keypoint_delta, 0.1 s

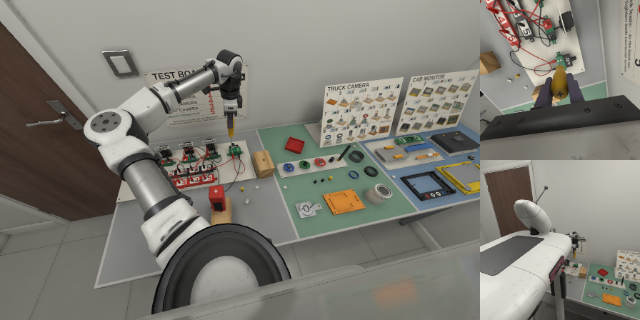R -41 440 536, -4 100 0, -9 0 100, 27. Base. Head -11 52. Camera 654, 0 79 61, 100 0 0

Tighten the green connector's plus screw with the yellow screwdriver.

R499499501509500528495500469 B500500500 E500500
